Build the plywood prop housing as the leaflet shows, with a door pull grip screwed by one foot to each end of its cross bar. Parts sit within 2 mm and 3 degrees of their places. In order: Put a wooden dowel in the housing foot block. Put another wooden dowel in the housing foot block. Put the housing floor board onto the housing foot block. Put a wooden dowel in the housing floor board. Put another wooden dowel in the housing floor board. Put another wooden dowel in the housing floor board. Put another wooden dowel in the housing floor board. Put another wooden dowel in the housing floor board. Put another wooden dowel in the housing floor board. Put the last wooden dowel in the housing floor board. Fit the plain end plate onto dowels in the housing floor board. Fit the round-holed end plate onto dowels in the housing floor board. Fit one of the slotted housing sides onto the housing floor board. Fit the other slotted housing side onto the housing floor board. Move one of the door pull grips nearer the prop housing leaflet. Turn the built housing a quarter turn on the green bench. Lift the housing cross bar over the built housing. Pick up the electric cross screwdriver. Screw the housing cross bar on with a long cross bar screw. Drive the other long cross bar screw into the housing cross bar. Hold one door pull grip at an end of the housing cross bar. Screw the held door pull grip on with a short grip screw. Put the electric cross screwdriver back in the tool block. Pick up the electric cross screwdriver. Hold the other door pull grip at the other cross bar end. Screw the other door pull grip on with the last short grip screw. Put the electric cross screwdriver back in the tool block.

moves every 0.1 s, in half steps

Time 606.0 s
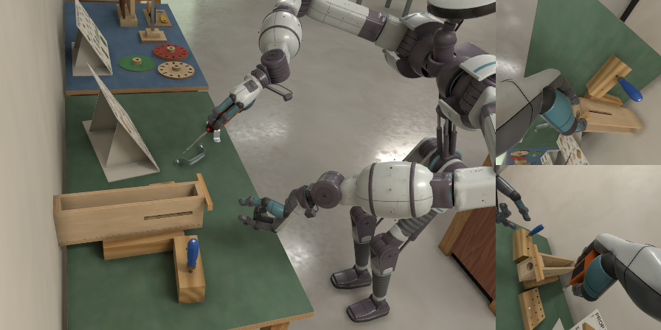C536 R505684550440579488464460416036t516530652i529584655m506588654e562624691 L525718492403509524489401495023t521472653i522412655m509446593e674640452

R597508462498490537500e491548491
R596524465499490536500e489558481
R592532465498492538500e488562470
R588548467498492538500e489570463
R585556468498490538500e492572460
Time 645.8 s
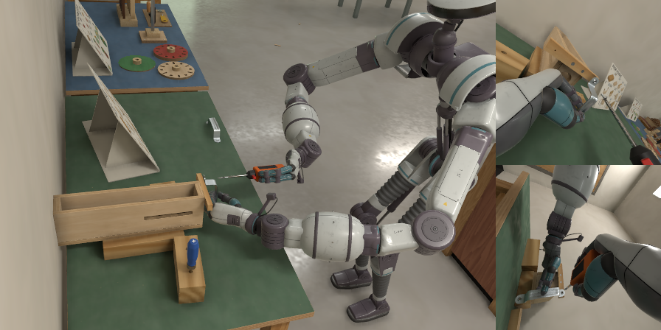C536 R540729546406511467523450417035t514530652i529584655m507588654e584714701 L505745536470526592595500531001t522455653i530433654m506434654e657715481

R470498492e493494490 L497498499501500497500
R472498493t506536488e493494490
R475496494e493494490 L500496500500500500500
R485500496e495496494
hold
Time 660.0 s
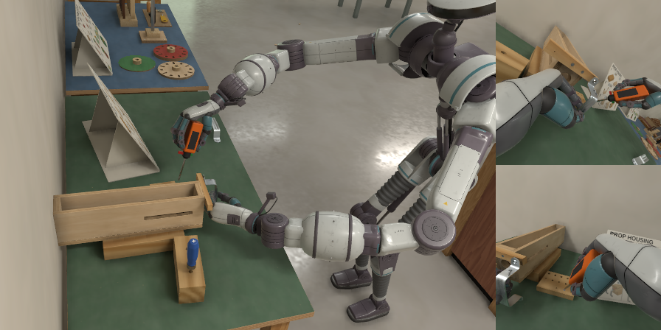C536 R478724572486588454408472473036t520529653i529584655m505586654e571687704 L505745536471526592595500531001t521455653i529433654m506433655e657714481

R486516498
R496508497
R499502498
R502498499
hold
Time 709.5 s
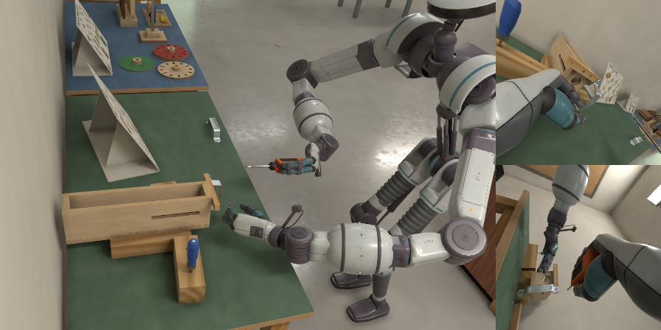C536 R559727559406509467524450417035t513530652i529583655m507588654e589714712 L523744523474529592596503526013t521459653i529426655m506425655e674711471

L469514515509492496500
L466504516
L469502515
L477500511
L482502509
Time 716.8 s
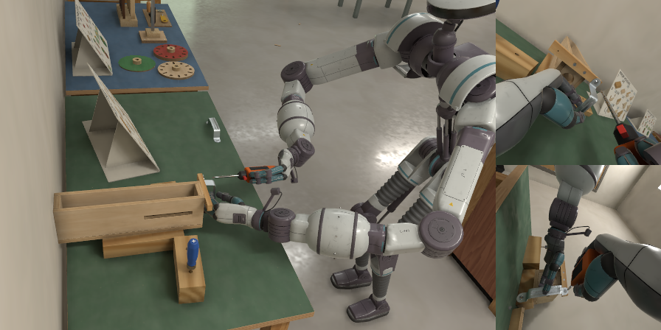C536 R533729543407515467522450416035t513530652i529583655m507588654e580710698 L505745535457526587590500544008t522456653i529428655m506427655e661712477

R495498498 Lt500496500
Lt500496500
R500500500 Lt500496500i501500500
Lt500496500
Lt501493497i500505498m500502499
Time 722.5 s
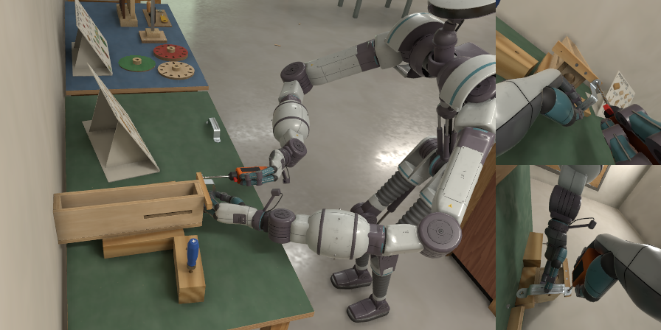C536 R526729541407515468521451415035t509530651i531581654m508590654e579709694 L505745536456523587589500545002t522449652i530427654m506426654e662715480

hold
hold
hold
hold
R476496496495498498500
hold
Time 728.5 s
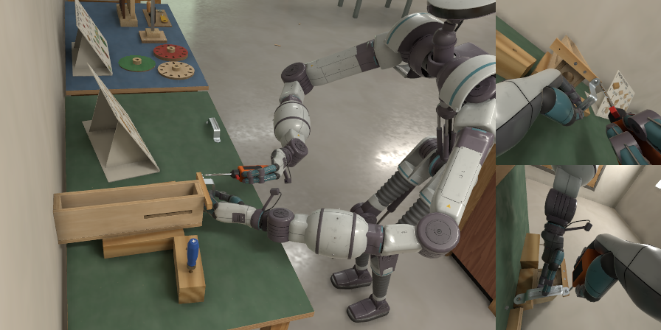C536 R527728543407514466522448417035t508530651i531581654m507589654e581711697 L504745537457523587590500545002t522449652i529428654m506426654e661716480

R500512500
R502508499
Lt503482493m500509496
hold
R500498500t507536489m500484495
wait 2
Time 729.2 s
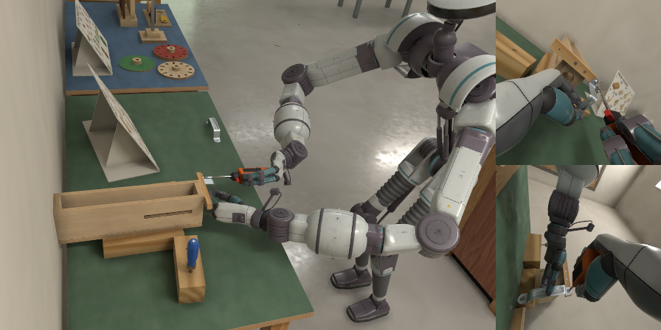C536 R528730542407514466522448417035t508530651i531581654m508589654e582712696 L504745537457523587590500545002t522450652i529428654m506426654e661716480

R497498499
R495498498
R492498497
R492498497
R493498499
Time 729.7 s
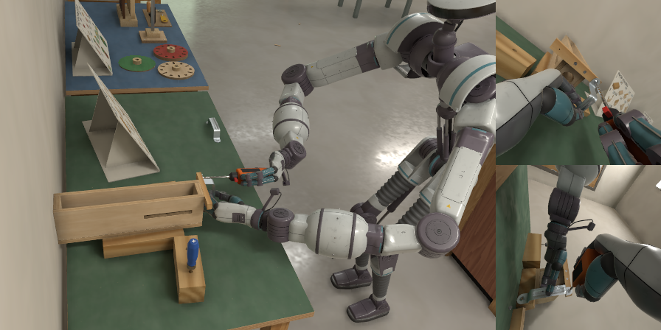C536 R526730542407514466522448418035t508530651i531581654m508589654e581712696 L504745537457523587590500545002t522449652i529428654m506426654e661716480

R493498499
R491500500
hold
R494498501
R493498499
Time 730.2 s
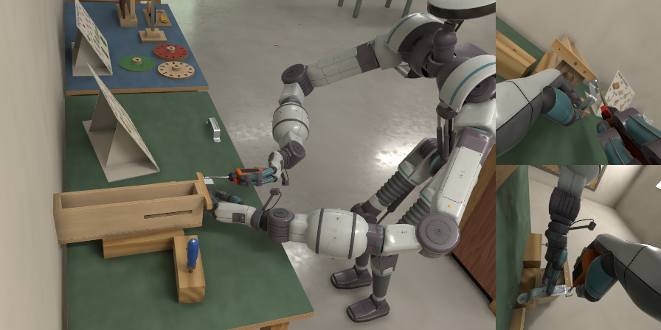C536 R526730541407514466522448417034t507530651i531581654m508590654e581712695 L504745537457523587589500545002t521449652i529428654m506426654e661716480

Rt509536489
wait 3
Rt511536489
hold
hold
R494496501t510530492i499482494m498486496
R496496502t509523495i499487496m498488497
Rt508517497i499491497m498490498
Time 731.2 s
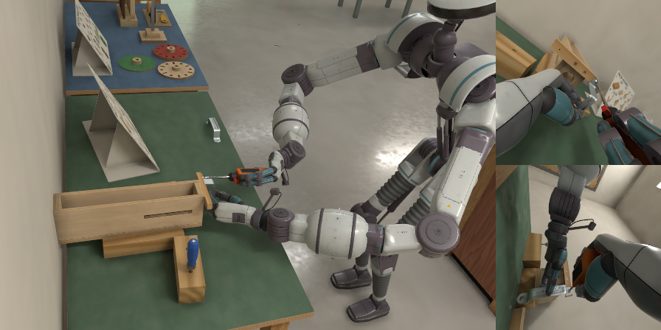C536 R526730542407514466522449417035t508530651i531581654m508590654e581712695 L504745537457523587589500545002t521449652i529428654m506426654e661716480

Rt507514498i499492497m499492498
Rt506512499i499494498
Rt507511499i499494498m500493498
Rt507510499i499495499m499494499
Rt507509499i500496499
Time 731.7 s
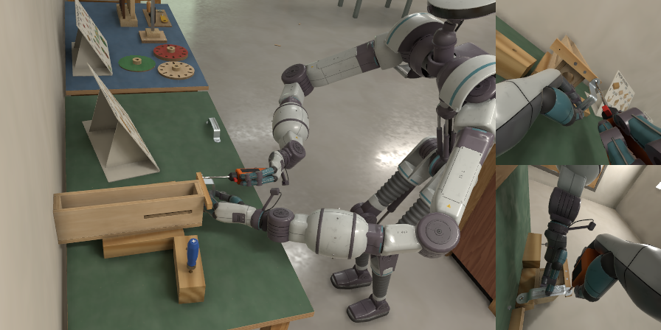C536 R526730542407514466523449417037t510528652i530583654m507589654e581712695 L504745537457523587589500545002t521449652i529428654m506426654e661716480

Rm499495499
Rt506508500
hold
Ri499495499m500496500
hold
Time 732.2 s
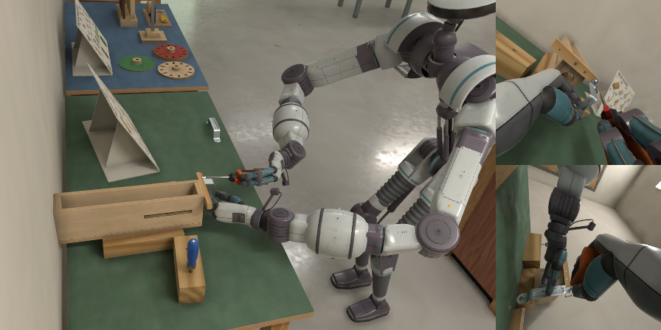C536 R526730542407514466523448417038t515528653i530584655m507588654e581712695 L504745537457523587589500545002t521449652i529428654m506426654e661716480

R495498503
R495496503t502508499
R495496503498500501500e496494500
R495494503
R495494503499502503500m500498500
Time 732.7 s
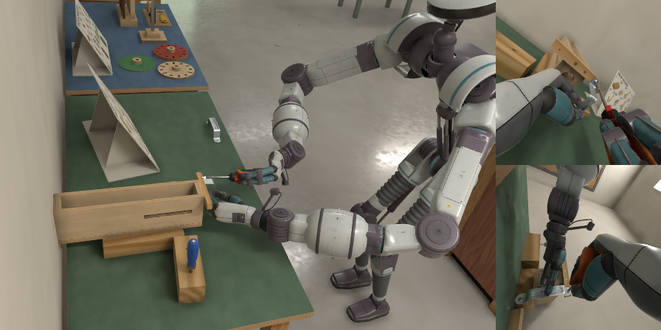C536 R526729542407513466523448418038t518527653i530584655m507587655e581711696 L504745537457523587589500545002t521449652i529428654m506426654e661716480

R495494503
R493496503499502503500
R494494505
Lt503483493i500516493m501509495
R495494503501500502500
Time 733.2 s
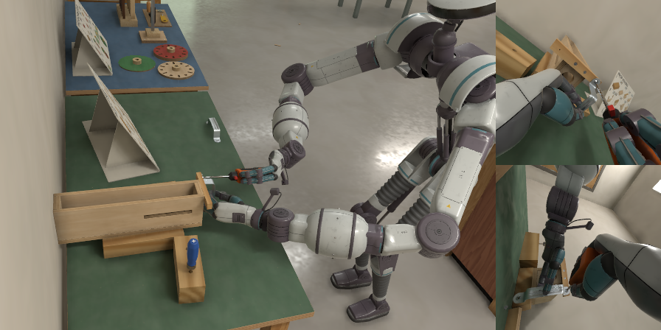C536 R526728542407512466524448418038t518527653i530584655m507587655e581712696 L504745537457523587589500545002t521450652i529428654m506427654e661716480

hold
R494496501499502503500 L501500502
hold
hold
hold
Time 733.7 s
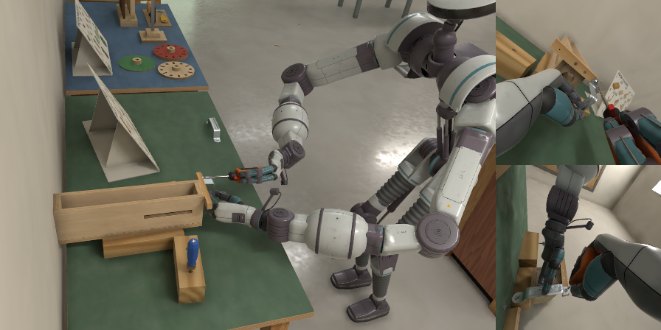C536 R525728542407511466524448418038t518527653i530584655m507587655e581712696 L504745537457523587590500545002t522450652i529428654m506427653e661716480

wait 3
Rt501508499i500496499
Rt501507499
R497494504t502506499i500497499
R497494504499500503500m499498499
R497492504t502505499
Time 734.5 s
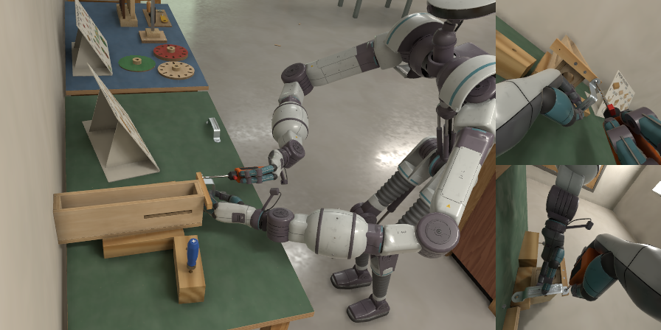C536 R525728543407510466524448418038t518527653i531584654m507588655e581711696 L504745537457523587590500545002t522450652i529428654m506427653e661716480

R497494504499502503500
R497492504497502504500
R497492504
R497492504497500504500
R497492504498500505500t500505500
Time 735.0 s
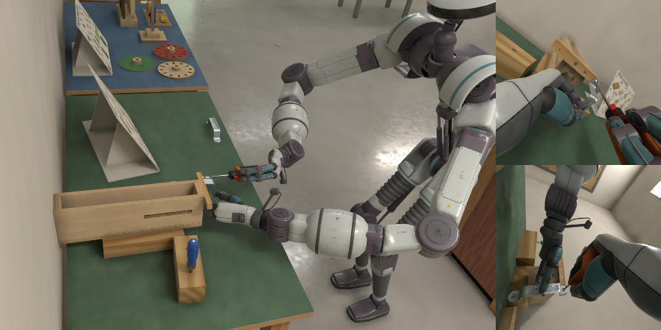C536 R525727543406508466525448418039t520527653i531584654m506588655e581711697 L504745537457523587590500545002t522450652i529428654m506427653e661716480

R497494504
R497494504
hold
hold
hold
R498496501504502503500
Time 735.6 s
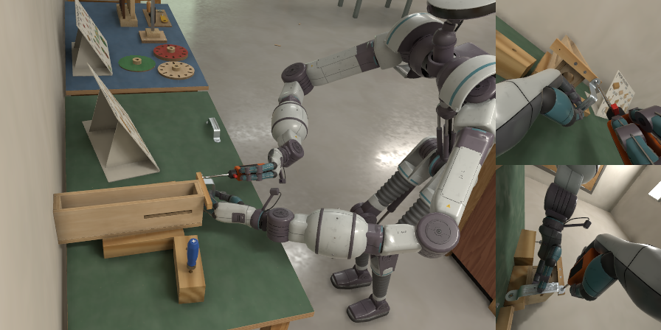C536 R525726544406507466526448419039t520527653i531584654m506588655e581711697 L504745537457523587590500545002t522450652i529428654m506427653e661716480

R496496500507502505500
R496496500508502507500
R496496502510502506500
R496496502510502506500e491484500
R498496501510502506500
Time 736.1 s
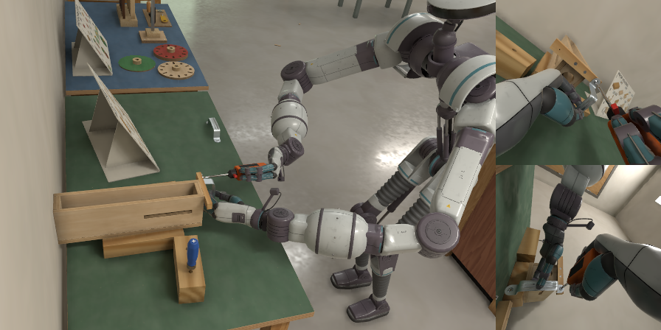C536 R525726544406505467528456415039t521527653i531584654m506587655e580709698 L504745537457523587590500545002t522450652i529428654m506427653e661716480

R497498499
hold
hold
Rt497508498i499495499
R497498499t494518496i499489498m501496499
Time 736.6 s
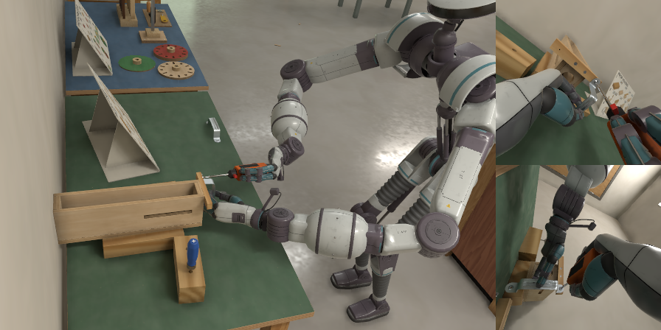C536 R525726544406504467528459414038t520527653i530585654m506587655e579708698 L504745537457523587590500545002t522450652i529428654m506427653e661716480

Rt495529492i499482495m501492498
Rt496532490i499479494m501490497
R498498501t498532490i499479494m500489497
hold
Rt498531491
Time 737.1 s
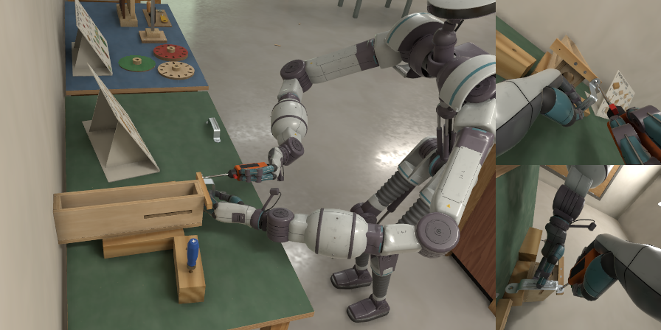C536 R525726544406504467528458414036t516529653i530584654m506588655e579708698 L504745537457523587590500545002t522450652i529428654m506427653e661716480

hold
hold
R490498498t497531490
R478500495
R472500493
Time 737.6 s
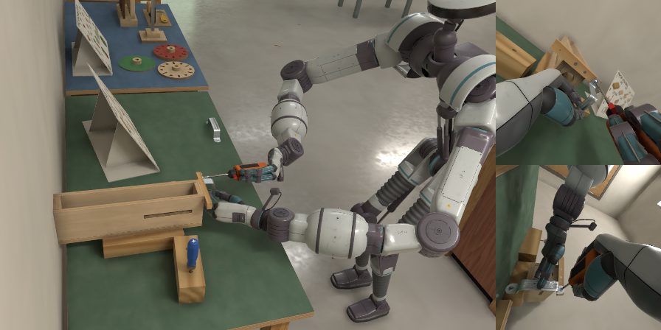C536 R524726543406504467529458414036t513529652i530583654m506588655e580709697 L504745537457523587589500545002t522449652i529428654m506426653e661716480

R471500496t510531491m500487496
R472502498
hold
R471502500
R471502499
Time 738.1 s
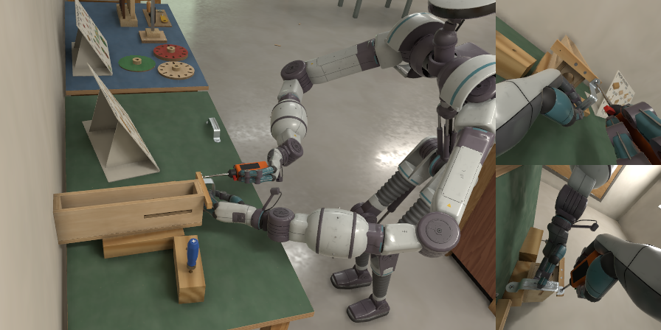C536 R524726543406503467529460413034t505530651i531579653m507590655e579709696 L504745537456523587589500545002t522449652i529427654m506426653e661715480

R468502498496502497500
hold
R469500500
Rt519531493
hold
R468500498
Lt503484495i500517494
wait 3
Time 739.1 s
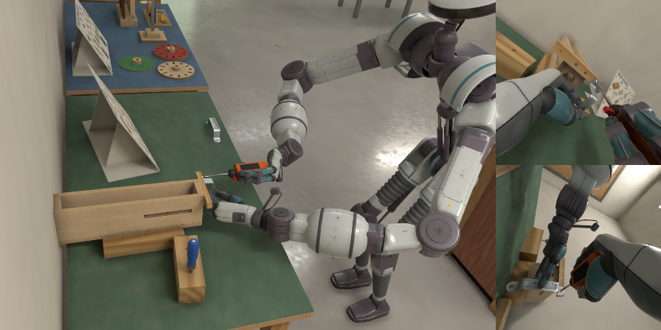C536 R524727543406503467529460413033t503530650i531578653m506590655e579709696 L504745537456523587589500545002t522449653i530427654m506426653e661715480

hold
hold
R488496508495502494500
R505494515
R513496514495500494500
R518500509
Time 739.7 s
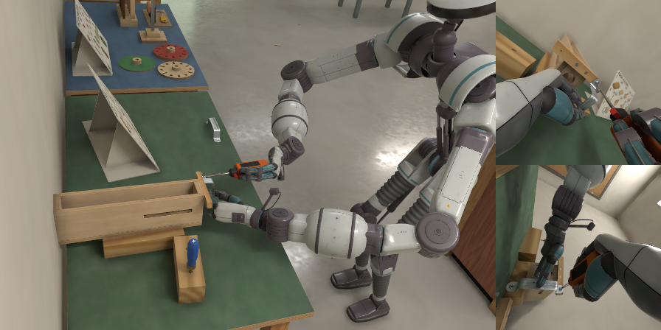C536 R525726545406505467528457414036t512528652i531581654m506588655e580709699 L504745538457523587590499545002t522450653i530428654m506426653e661715480

R515500504t509532492i499481494m501487496
hold
Rt506532492m501488496
hold
R501498502t505532492i498482494
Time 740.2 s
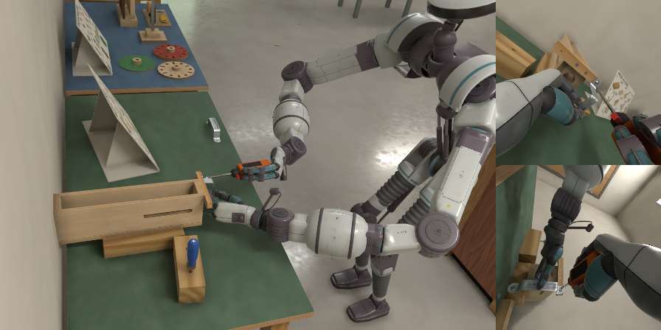C536 R527726545406505467527457414035t511528652i532581654m506588656e581710699 L504745537457523587590500545002t522450653i530428654m506426653e661715480

hold
hold
Rt506531491m501487495 L501500502
hold
Rt505531492 L500500504
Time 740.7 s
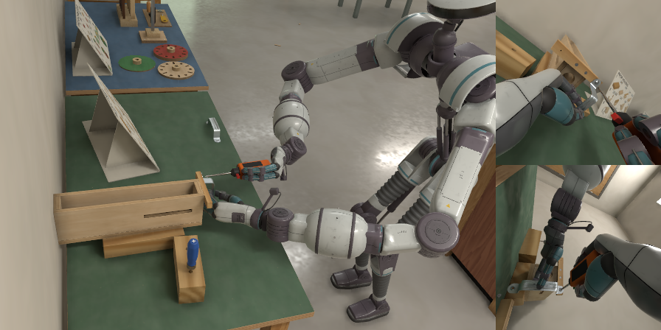C536 R527726545406505467527457414035t508529651i531581654m506590656e581710699 L504745538457523587590500545002t522450653i530428654m506426653e661715480

hold
hold
hold
hold
Rt507529492
hold
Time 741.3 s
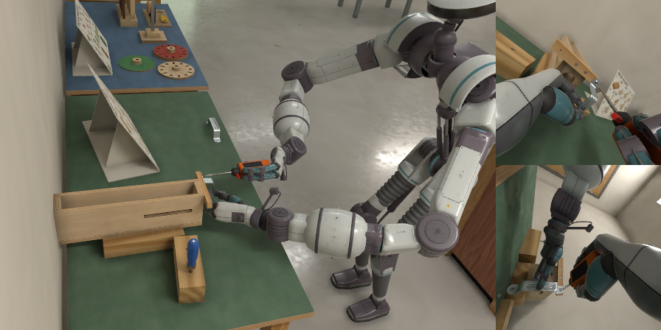C536 R527726545406505467527457414035t507530651i531580654m506590656e581710699 L504745538457523587590500545002t522450653i530428654m506426653e661716481

hold
Lt501491497i500508497m500504498
Rt506529492 Lt501500500i500501500m500501500
Lt500501500i500499500m500499500
Lt500501500
Lt500501500i500500499m500499500
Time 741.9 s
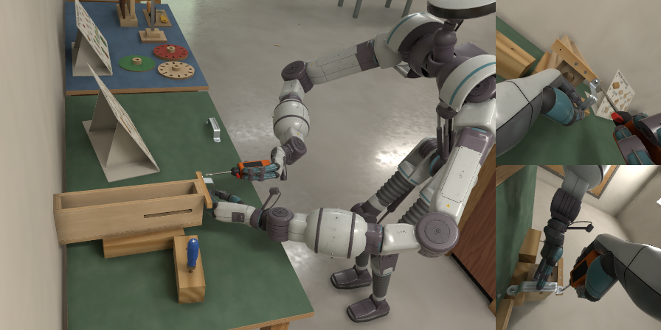C536 R527726546406505467527457414034t505530651i531580654m506590656e581710699 L504745538457523587590500545006t522451653i530426655m506425654e661716481

Lt500501500i500499500
Lt500505500i500496500m500495500
Lt500509500i500495500m500494500
Lm500494500
Li500499500m500498500
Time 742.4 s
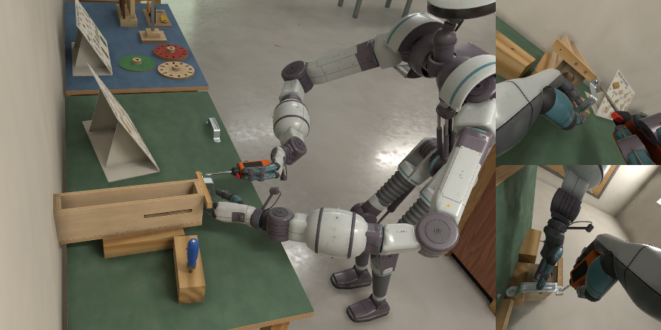C536 R527726546406505467527457414034t505530651i531579654m506590656e581710699 L504745538457523587589500545020t522460653i530421654m506418654e661715480

Lt499502500i500501500m500501500
Li500502500m500503500
Lm500503500
Rt506529492m501485495 Lm500503500
hold
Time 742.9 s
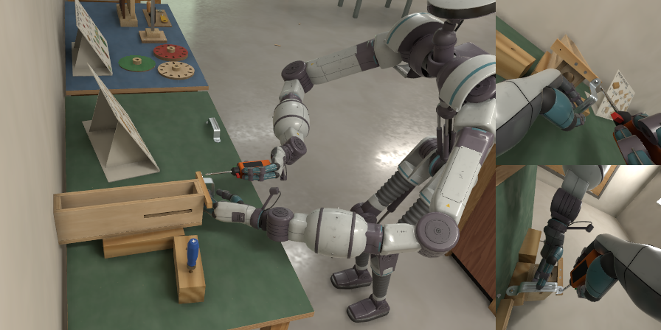C536 R527726546406505467527457414034t504530651i531579654m507590656e581710699 L504745538457523587589500545018t521461653i530423654m506422654e661715480

hold
Lt500497500i500502500m500502500
Lt500496500i500504500m500504500
Lt500496500
Lt500496500i500504500m500504500
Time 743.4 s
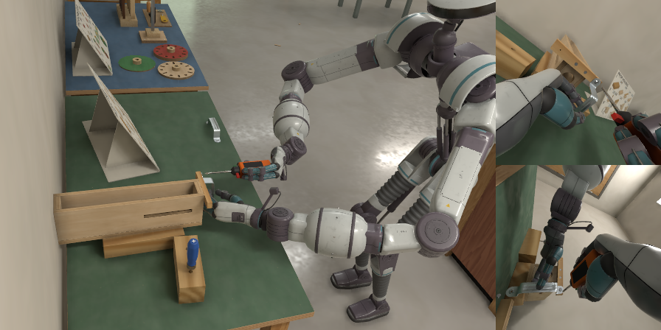C536 R527726545406505467527457414033t503530650i531579654m507590656e581710699 L504745538457523587589500545011t521457653i530426654m506425654e661715480

Rt509528493 Lt500496500i500499500m500499500
Lt500496500
Lt500496500
Lt500496500
Lt500496500
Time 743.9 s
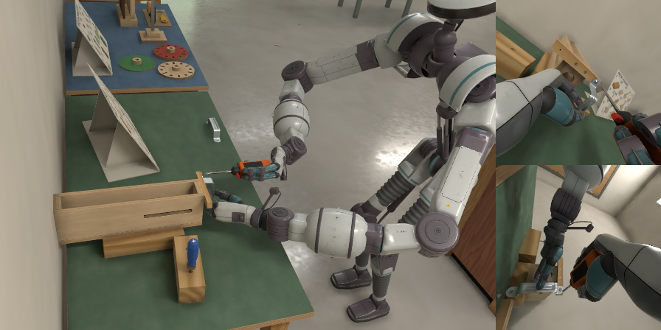C536 R527726546406505467527457414034t503530650i531579654m507590656e581710699 L504745538457523587589500545007t522452653i530424655m506423654e661715480

Lt500499500
Lt501493497i499506498m500503499
Lt502484493i499512496m500506497
Lt503478491i499515495m500508497
hold
Lt502480492
hold
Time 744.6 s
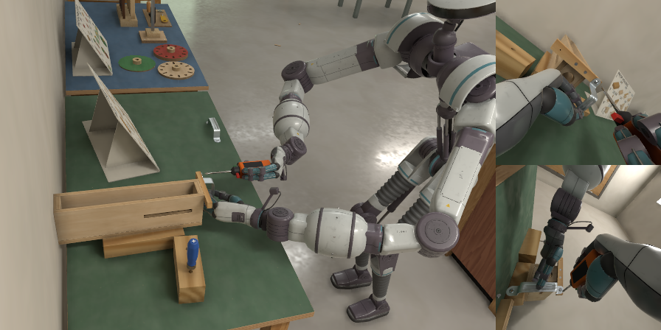C536 R527726546406505467527457414034t503530650i531579654m507590656e581710699 L504745538457523587589500545002t521449652i529427654m506425654e661715480

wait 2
L501500497
hold
L501500497
Rt510528493m500485495
hold
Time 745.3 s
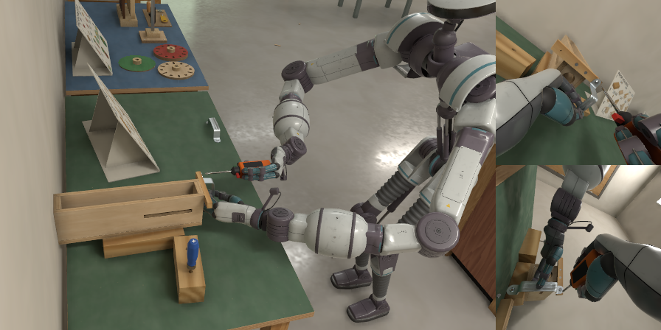C536 R527726546406505467527457414034t503530650i531579654m507590656e581710699 L504745538457523587590500545002t521449652i529427654m506425654e661716480

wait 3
Rt509525495i499486496m500486496 L501500502t502482493i500512496
Rt509523496i499488496m500487496 L499500503t501487495i500509497m500505498
Rt508521496i499489496m500488496 Lt500495498i500503499m500502499
Rt507520497i499490497 Lt500501500i499500500m500499500
Rt507519497m500489497 Li500499500
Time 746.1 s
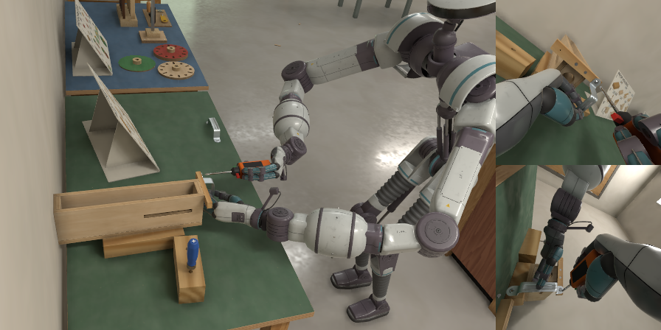C536 R527726545406505467527457414034t505529651i531579654m506590656e581710699 L504745538457523587589500545004t521450652i529426654m506425654e661716480

Ri499491497 Li500499500m500499500
Rt507518497 Lt500501500i500499500m500499500
Rt507518497 Lt500503500i500497500m500497500
Rm501490497 Lt500504500i500496500m500496500
Li500497500m500498500
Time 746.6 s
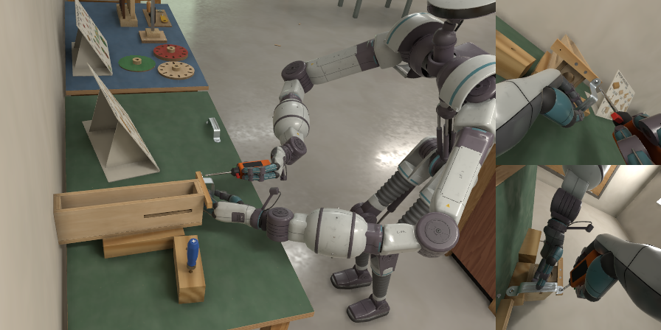C536 R527726545406505467527457414035t507529651i531580654m506590656e581710699 L504745538457523587589500545011t521453652i529423654m506421654e661716481

Rt506518497 Lt500506500i500499500
Lt500506500m500501500
Li500501500m500502500
Lt500503501
Lt500502501
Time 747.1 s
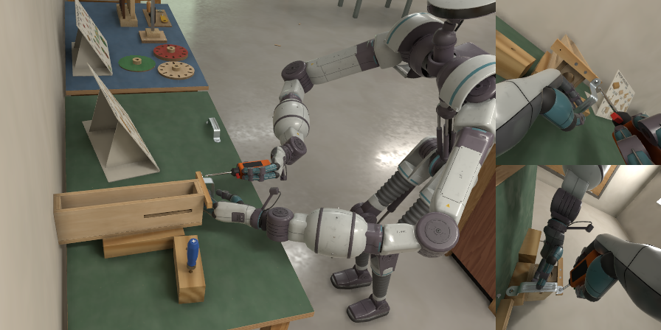C536 R527726546406505467527457414035t507529651i531580654m507590656e581710699 L504745538457523587589500545018t521461653i529422654m506422654e661716481

hold
hold
R515498504e500496504 L506498484
R531498509e503500512 L513498467
R542498513e507504514 L516498455
R544500512e510506515 L519500456
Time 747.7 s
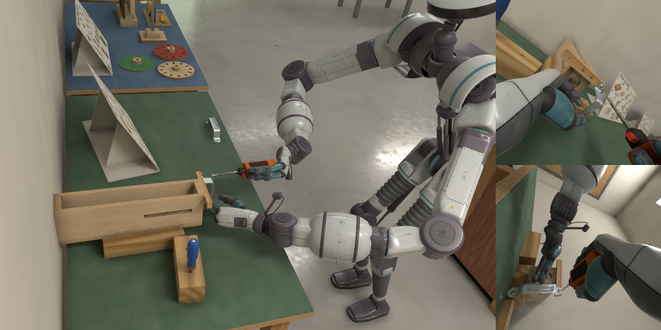C536 R533726548406505467527457414035t507529651i531580654m507590656e582710702 L506745531457523587589500545018t521461653i529422654m506422654e663716479

R541496511e508506512 L529500459
R536498511e508506512 L543500466
R528502509e506506508 L555502476
R520498506e504502505 L555496485
R512498503 L542500491
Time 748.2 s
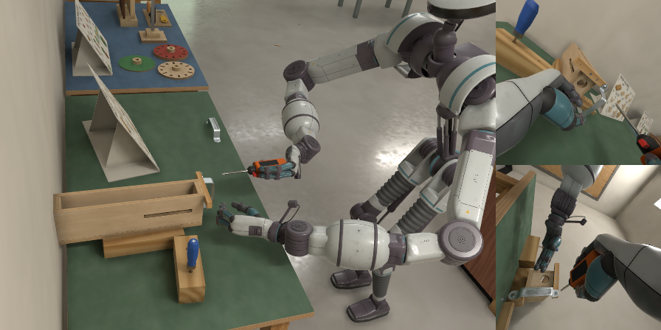C536 R541726550406505467527457414035t507529651i531580654m507590656e584711704 L518745524456523587589500545018t521461653i529422654m506422654e675715474

R507500501 L523500493
L511502499
L506500499
hold
hold
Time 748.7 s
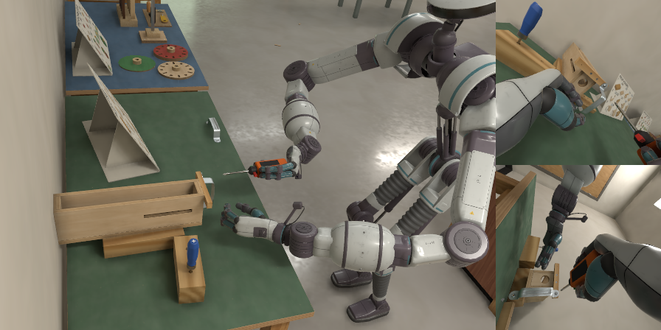C536 R541726550406505467527457414035t507529651i531580654m507590656e584712705 L520745524457523587589500545018t521461653i529422654m506422654e678715473

L500500500
R501498502
B500500501
B503504510
B508511526
B514519544
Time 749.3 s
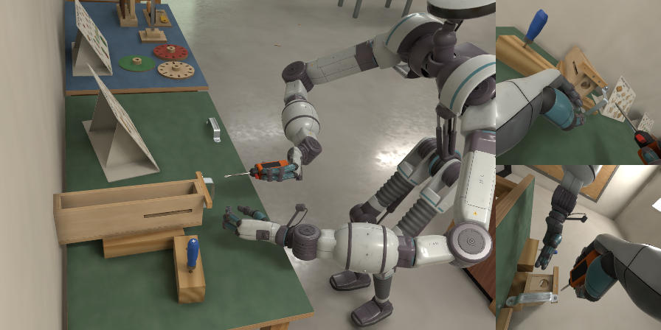C536 R543725544407505464530456415035t507529651i531580654m507590656e581712699 L523745517454523586588500547018t521461653i529422654m506422654e682715470

B519525558
B521528566
B521529568
B519527563
B517522553
